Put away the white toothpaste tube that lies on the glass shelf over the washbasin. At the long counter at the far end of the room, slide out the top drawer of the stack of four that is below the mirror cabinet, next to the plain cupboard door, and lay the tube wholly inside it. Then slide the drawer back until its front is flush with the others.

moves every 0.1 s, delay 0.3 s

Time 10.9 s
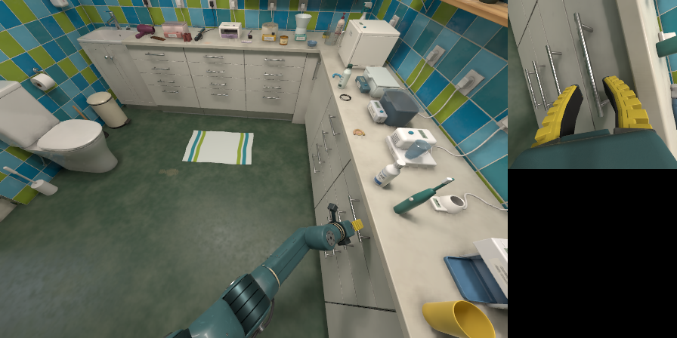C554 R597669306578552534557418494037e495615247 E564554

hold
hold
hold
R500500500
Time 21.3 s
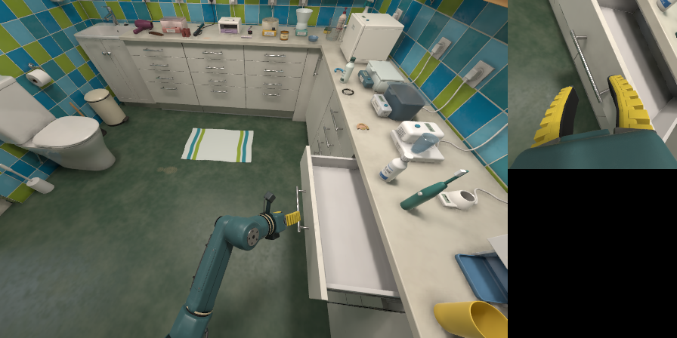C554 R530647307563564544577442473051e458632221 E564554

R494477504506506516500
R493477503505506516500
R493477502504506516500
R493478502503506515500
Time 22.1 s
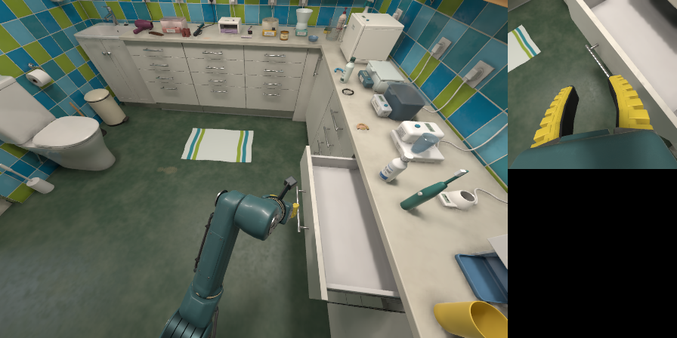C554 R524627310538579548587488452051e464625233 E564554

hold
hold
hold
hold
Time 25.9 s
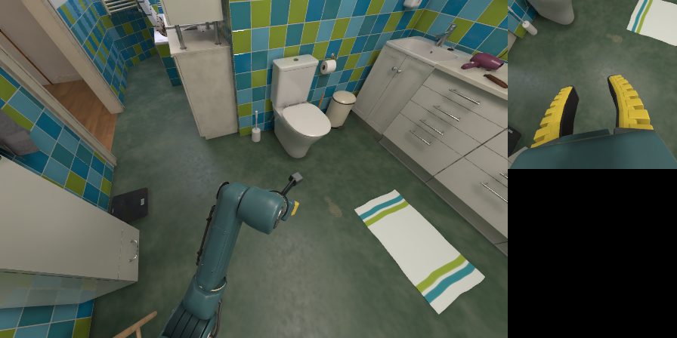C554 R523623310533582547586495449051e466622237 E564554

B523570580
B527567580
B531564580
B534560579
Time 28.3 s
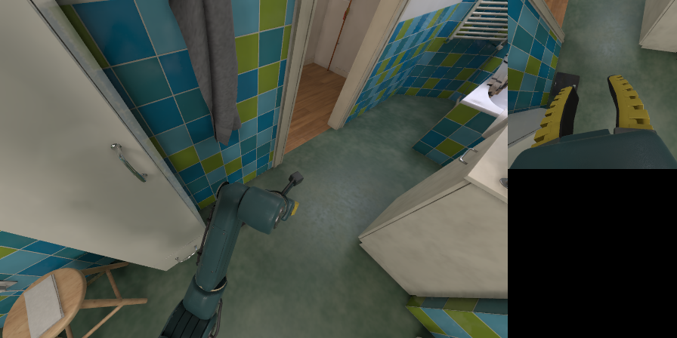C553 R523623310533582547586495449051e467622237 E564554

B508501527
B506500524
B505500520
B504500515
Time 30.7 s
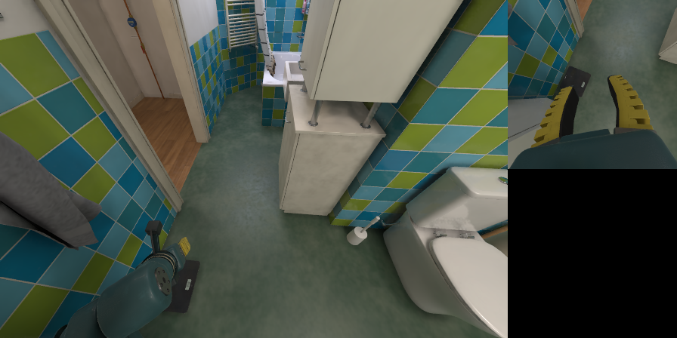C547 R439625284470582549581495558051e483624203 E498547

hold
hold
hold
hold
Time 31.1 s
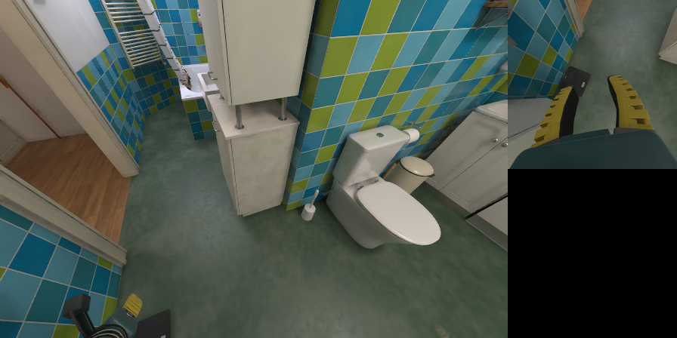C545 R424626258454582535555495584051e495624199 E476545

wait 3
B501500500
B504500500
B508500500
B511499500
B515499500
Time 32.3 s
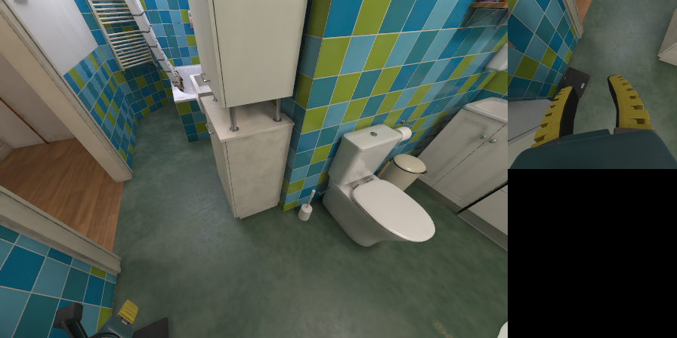C545 R424626256453582534553495585051e495624199 E475545

B532499500
B535498500
B538498500
B541499500
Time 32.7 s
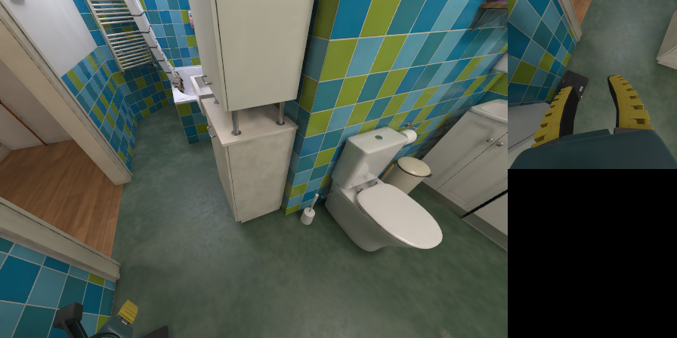C545 R424626256453582534553495585051e495624198 E475545

B544498500
B546497500
B549498500
B552498500
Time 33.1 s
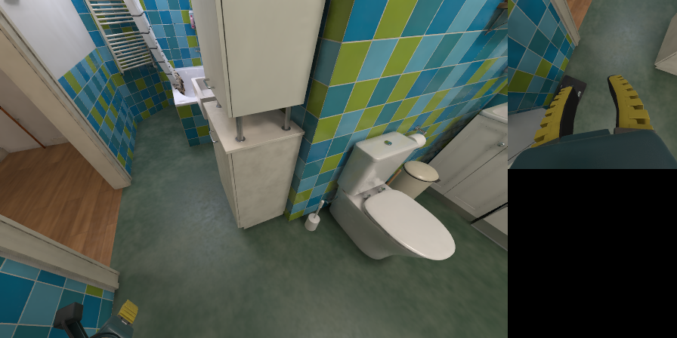C545 R424626256453582534553495585051e495624199 E475545

B555498500
B557498500
B559497500
B561497500
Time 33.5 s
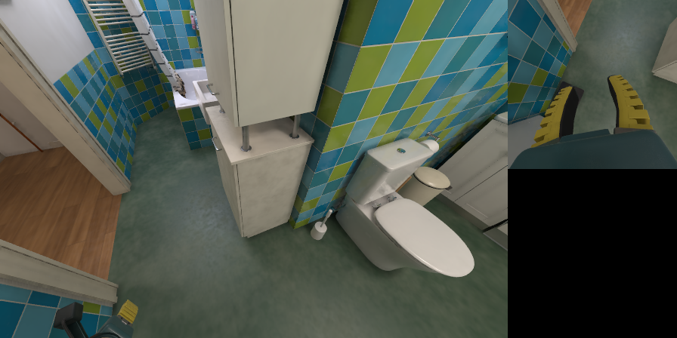C545 R423626256453582534553495585051e495624199 E475545

B563498500
B565497500
B567497500
B568497500
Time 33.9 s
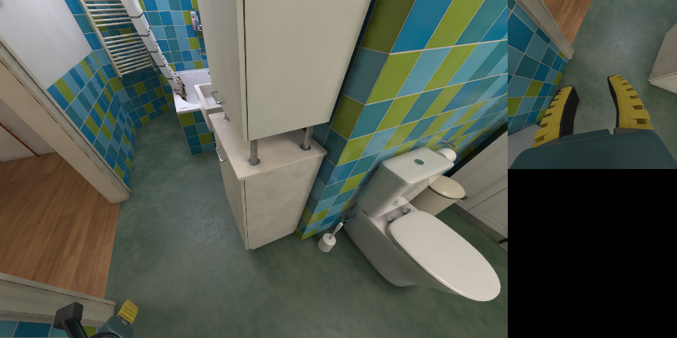C545 R424626256453582534553495585051e495624198 E475545

B569497501
B571497501
B572497500
B572497500
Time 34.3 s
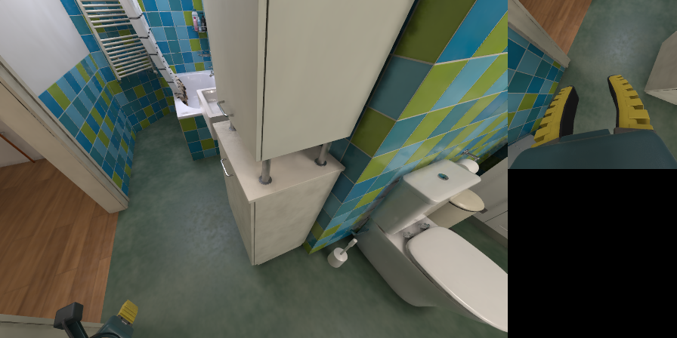C545 R423626256453582534553495585051e495625199 E475545

B573496500
B574497500
B574497500
B574496500
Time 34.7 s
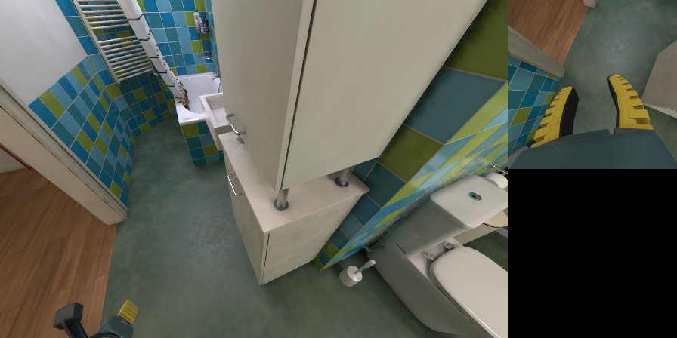C545 R423626256453582534553495585051e495624198 E475545

B574497500
B574497500
B574497500
B573497500
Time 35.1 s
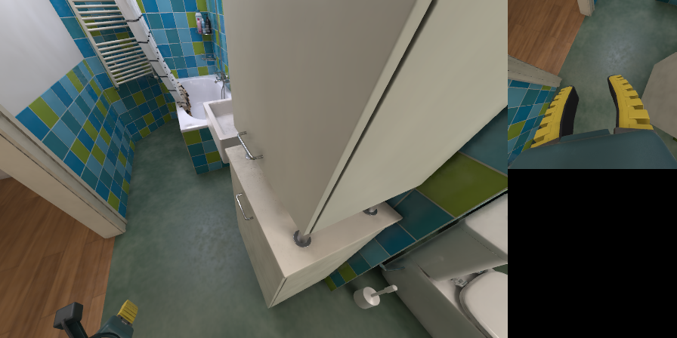C545 R424626256453582534553495585051e495624198 E475545

B572496500
B572497500
B571497500
B570496500
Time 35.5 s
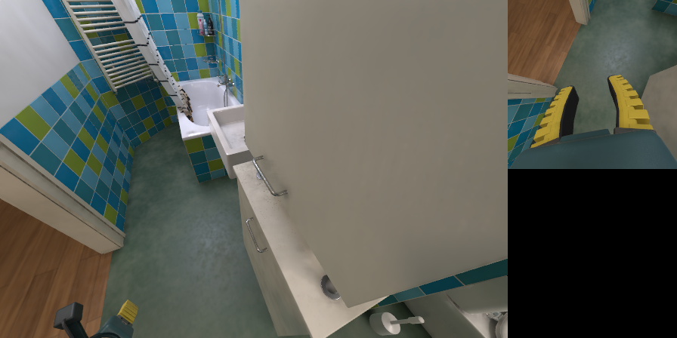C545 R423626256453582534553495585051e495624198 E475545

B568497500
B566498500
B565497500
B563497500
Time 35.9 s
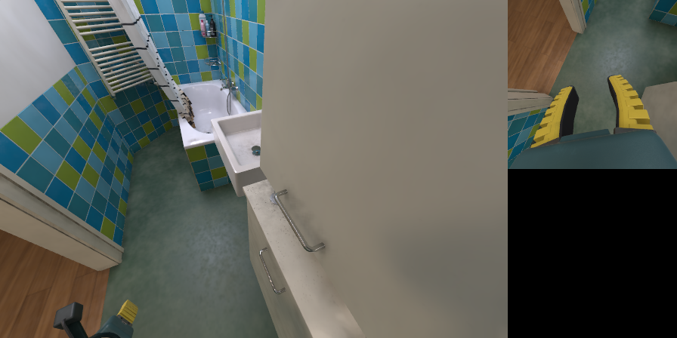C545 R424626256453582534553495585051e495624198 E475545

B561497500
B559497500
B557498500
B555498500
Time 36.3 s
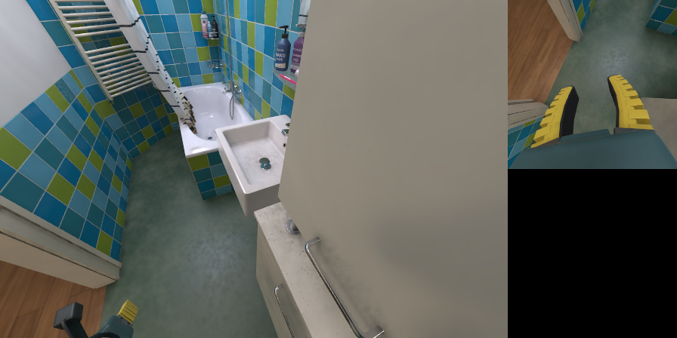C545 R424626257453582534553495585051e495625198 E475545

B552497500
B550497500
B547498500
B544499500
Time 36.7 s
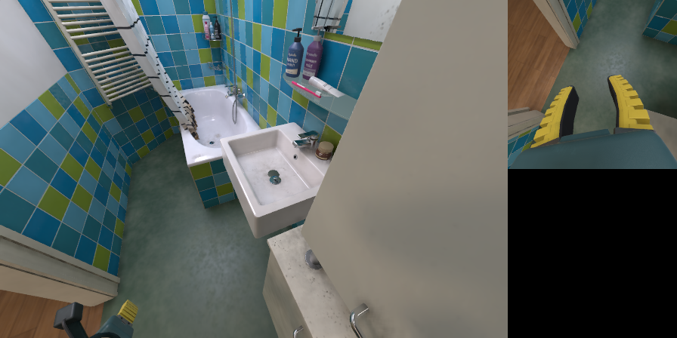C545 R423626256453582534553495585051e495624198 E475545

B541499500
B538498500
B535498500
B531498500
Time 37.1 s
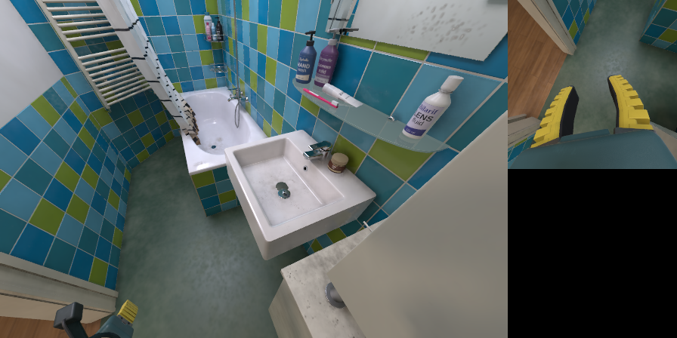C545 R423626257453582534553495585051e494625201 E475545

B528499500
B525499500
B522499500
B518500500
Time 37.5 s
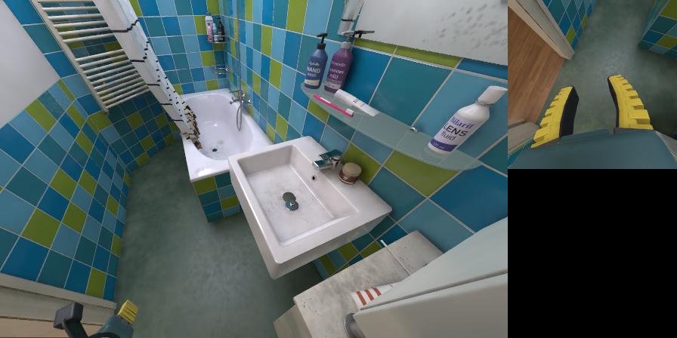C545 R423626256453582534553495585051e495624198 E475545

B515499500
B511499500
B508500500
B504500500
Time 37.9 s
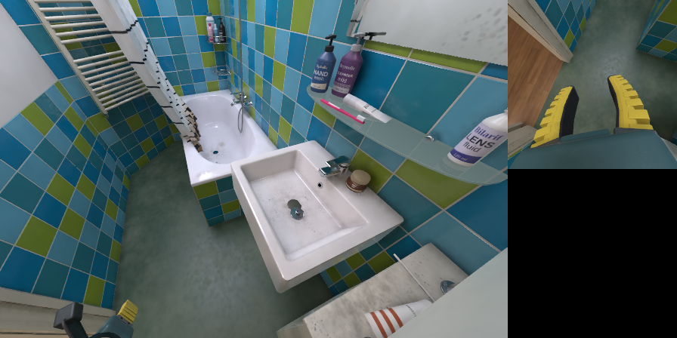C545 R423626257453582534553495585051e495624198 E475545

B503500498
B510499490
B521499477
B533499464
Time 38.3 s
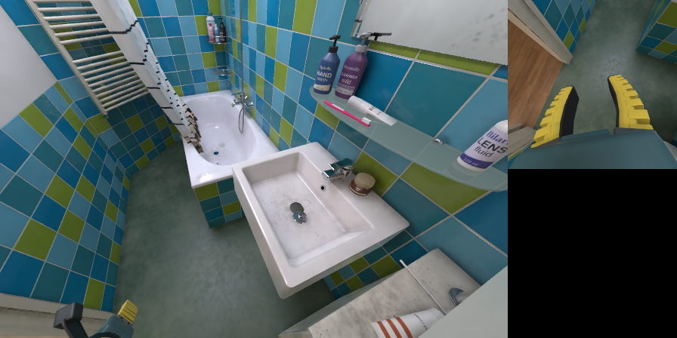C545 R423626256453582534553495585051e495624198 E475545

B543499454
B551501445
B557504439
B561507435
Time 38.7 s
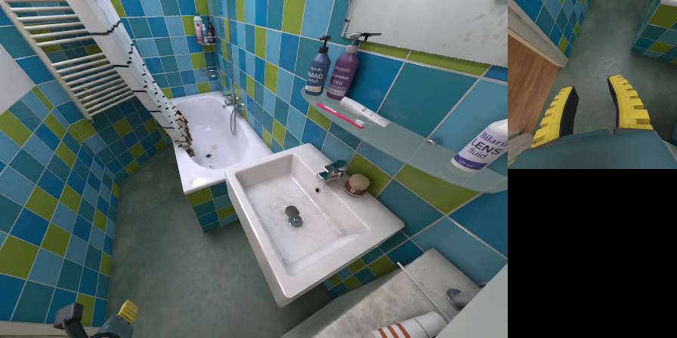C545 R423626256453582534553495585051e495624199 E475545

B563509433
B561512434
B556515438
B549516445
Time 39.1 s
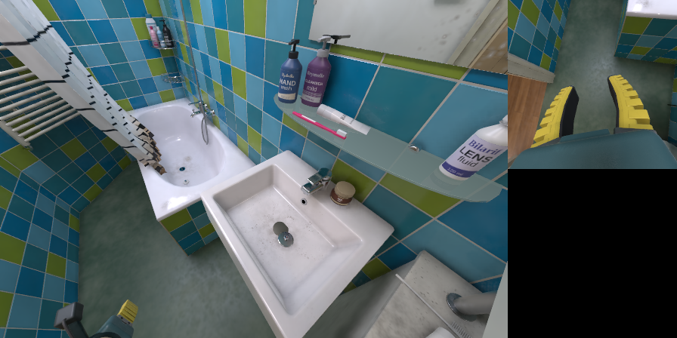C545 R423626256453582533553495585051e495624199 E475545

B540516453
B531513463
B521509474
B510505487
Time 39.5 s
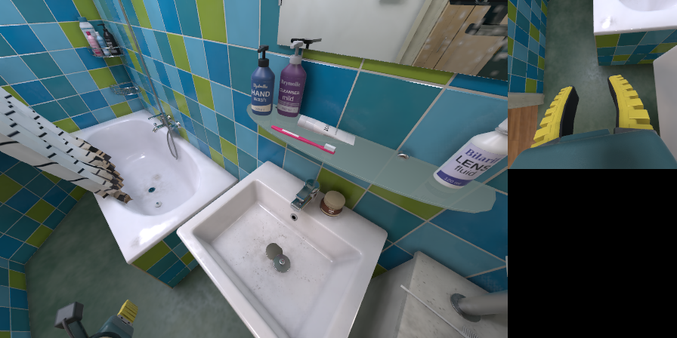C545 R423626257453582533553495585051e495625198 E475545

hold
hold
hold
hold
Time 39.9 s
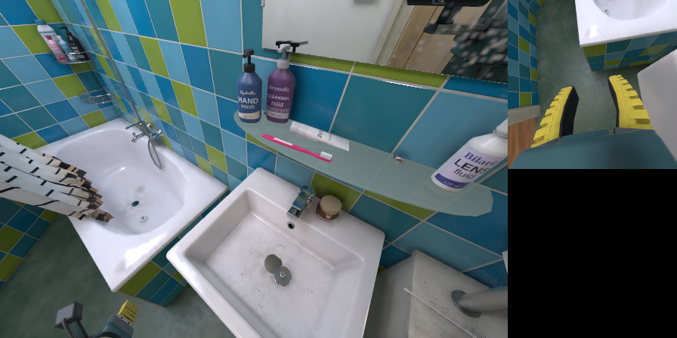C545 R423626257453582533553495585051e495625198 E475545

hold
hold
R500499500
R500495500e500495500
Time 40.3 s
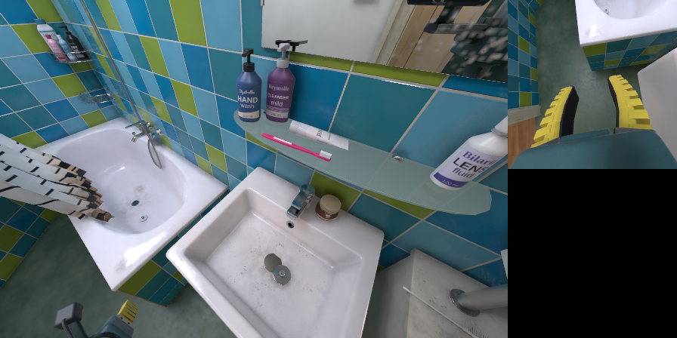C545 R424626256453582534553495585051e495624198 E475545

R500489500e500489500
R500484500e500484500
R500481500e500481500
R500477500e498479501
R500476500e498479501
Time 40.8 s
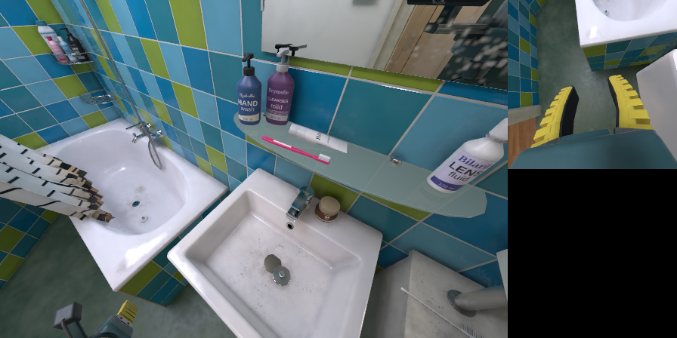C545 R424626256453582534553495585051e495625199 E475545

R500478500e499479501
R500479500e499479500
R500481500e500480500
R500481500e500480500
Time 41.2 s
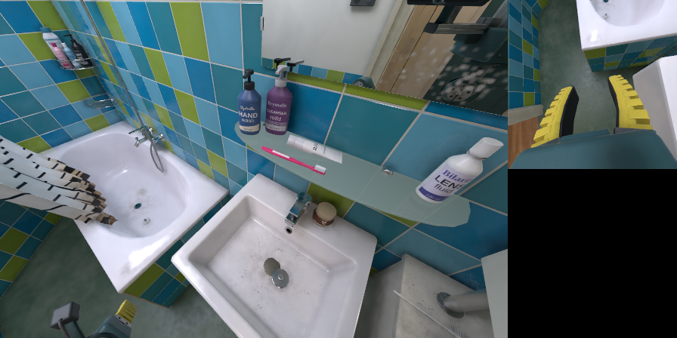C545 R424624256453582534553495585051e495625199 E475545

R500480500e500480500
R500480500e500480500
R500480500e500480500
R500481500e500480500
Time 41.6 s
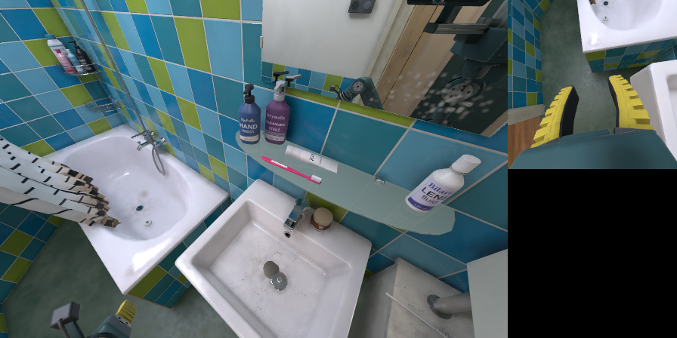C545 R424624256453582534553495585051e495625199 E475545

R500480500e500480500
R500480500e500480500
R500481500e500481500
R500482500e500481500
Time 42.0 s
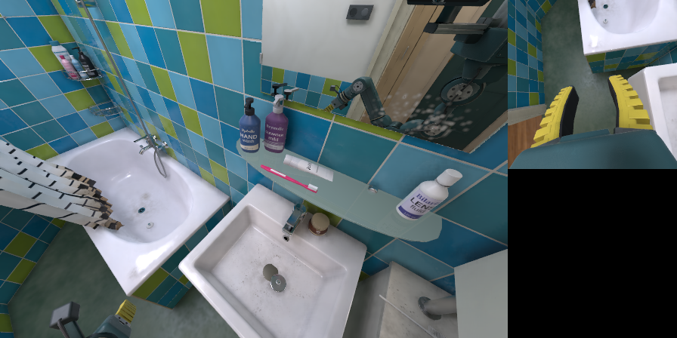C545 R424624256453582534553495585051e494625199 E475545

R500481500e500481500
R500481500e500481500
R500482500e500481500
R500481500e500481500
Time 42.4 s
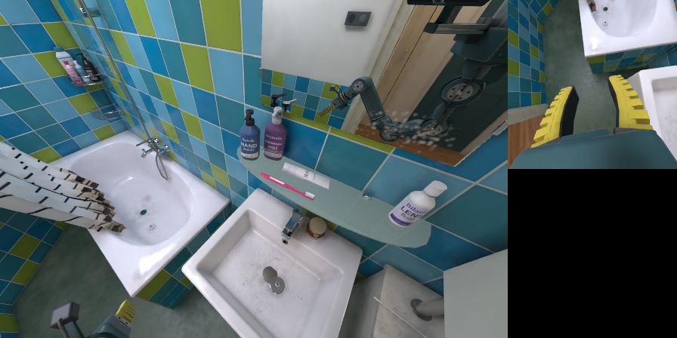C545 R424624256453582534553495585051e495625199 E475545

R500481500e500481500
R500482500e500481500
R500485500e502483499
R500490500e503486499
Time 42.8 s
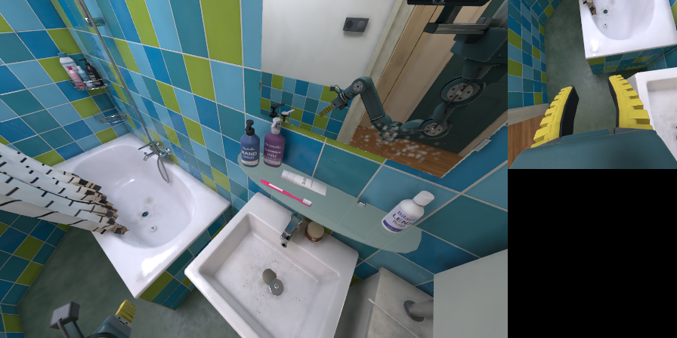C545 R424624256453582534553495585051e495625199 E475545

R500496500
hold
hold
hold
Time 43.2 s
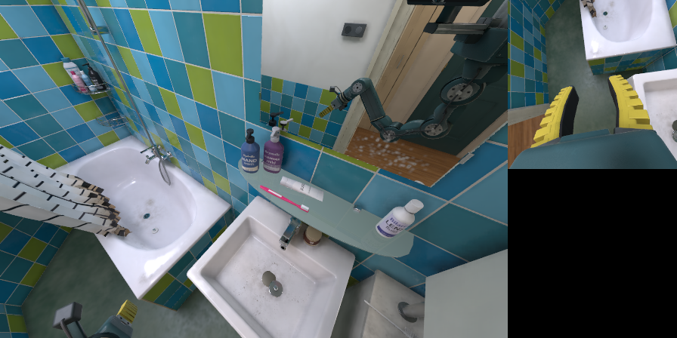C545 R423626256453582534553495585051e495625199 E475545

hold
R504498503499503501500
R509496507497506502500
R518494514494511504500
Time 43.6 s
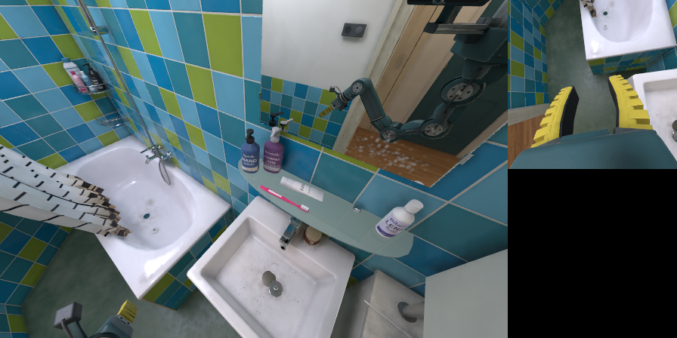C545 R423626256453582534553495585051e495624199 E475545

R525492521492516506500
R532490527490521508500
R536487530489524509500
R539487531489525509500
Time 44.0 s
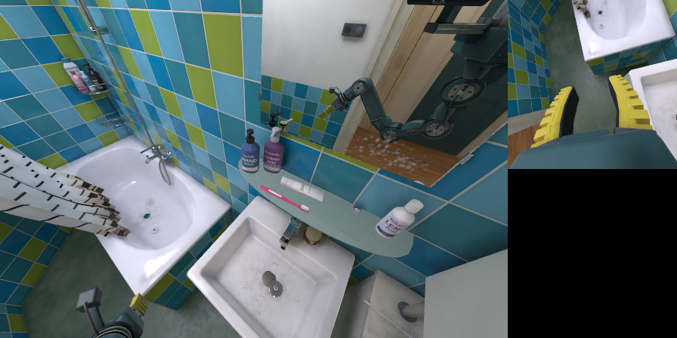C545 R429624261454582534563503577051e496624200 E475545

R539487531489525510500
R538487532488525510500
R538487532488525510500
R539487532489525510500
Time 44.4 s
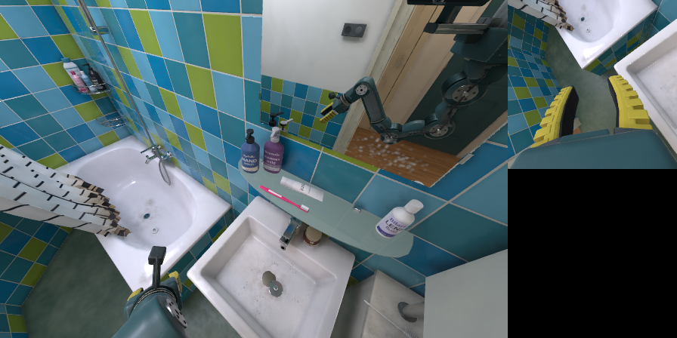C545 R446618274455581537584525547051e499623205 E475545

R539488531489525510500
R538487531490525510500
R538487531490525511500
R539488531489525511500
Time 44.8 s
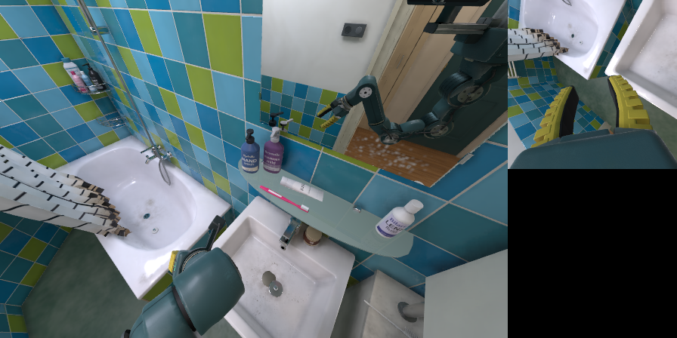C545 R463613289457581539589545507051e502619213 E475545

R539488532489525511500
R538489532489525512500
R539490531489525512500
R539491530489525512500
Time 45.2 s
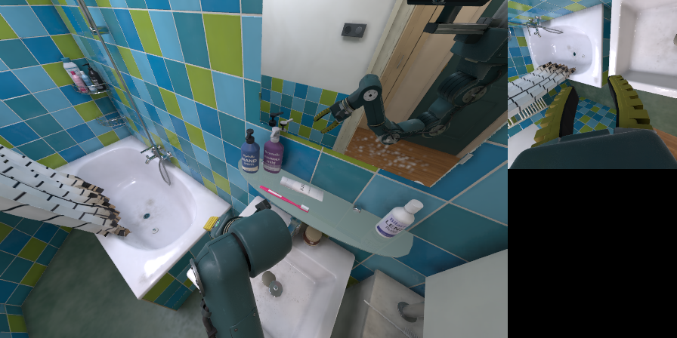C545 R480607303458581542575557465051e507614223 E475545

R538492530488525513500
R537493530488525513500
R537494530488524513500
R537496529487524513500
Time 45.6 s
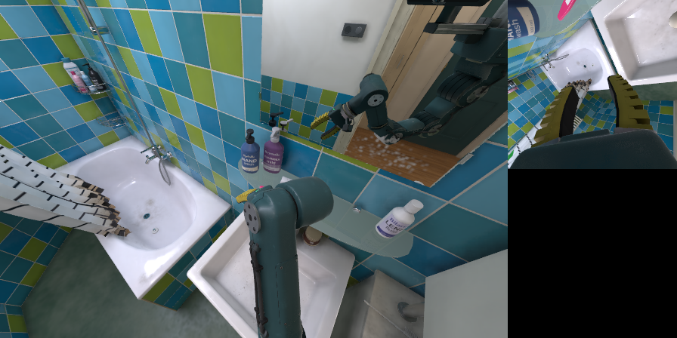C545 R498603316459581543543558431051e513607234 E475545

R537496528487524513500
R535497528487524513500
R534498527487524513500
R530499524488521511500
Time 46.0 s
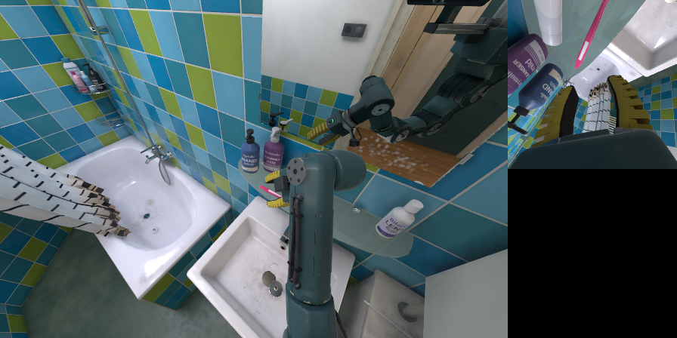C545 R514601330458581541502546411051e522597244 E475545

R525500519490517509500
R516500514493512506500
R510500508496507503500
R504500504499503501500
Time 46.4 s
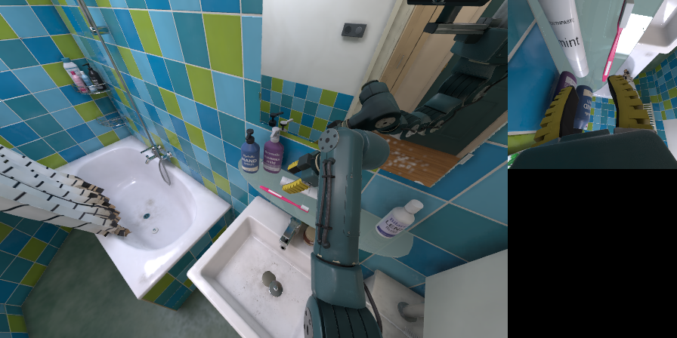C545 R529600341456581539465524410051e530585252 E475545

hold
R499501500
hold
hold
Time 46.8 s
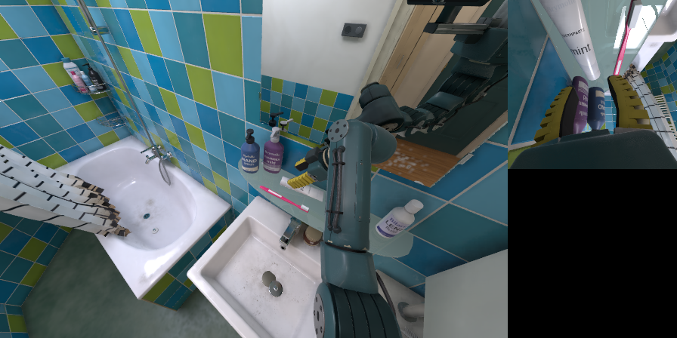C545 R533600344455581539455517412051e533579255 E475545

hold
R500503502
R501508504
R502515505500501501500
R503520505
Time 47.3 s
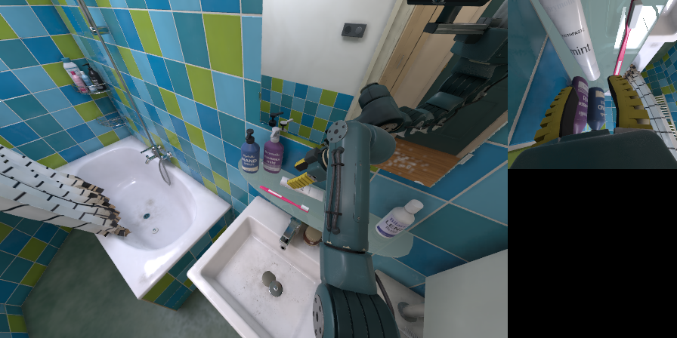C545 R533600344456581539455518412051e533580255 E475545

R502521504
R501519503
R500515502
R500510501
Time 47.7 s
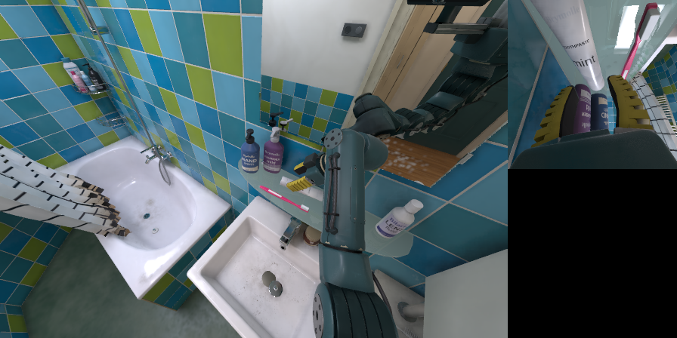C545 R534607346455581539454517413051e534581255 E475545

R500504501
hold
hold
R500500500500500500469
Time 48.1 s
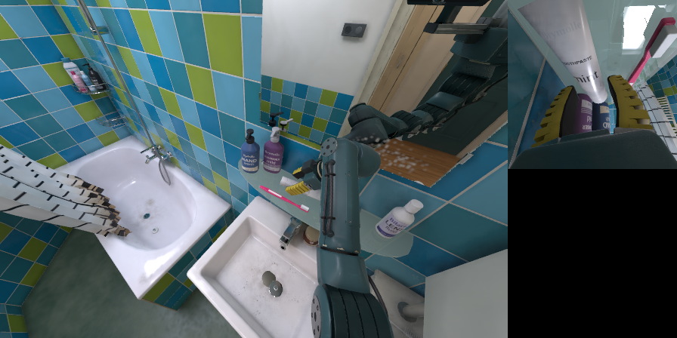C545 R534613347455580539454517413051e534584255 E475545

hold
hold
hold
hold
hold
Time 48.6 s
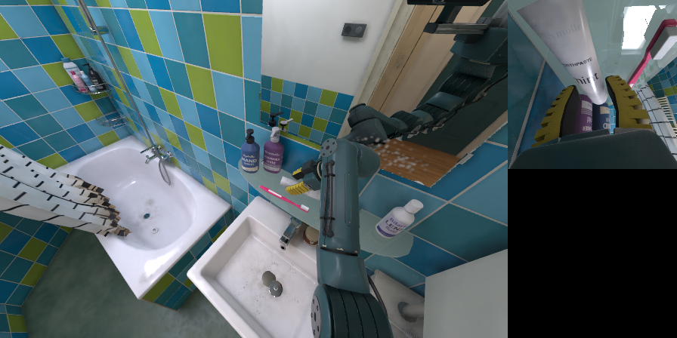C545 R534613347455580539454517413040e534584255 E475545

hold
R500500500500500500493
R500500500500500500504
hold
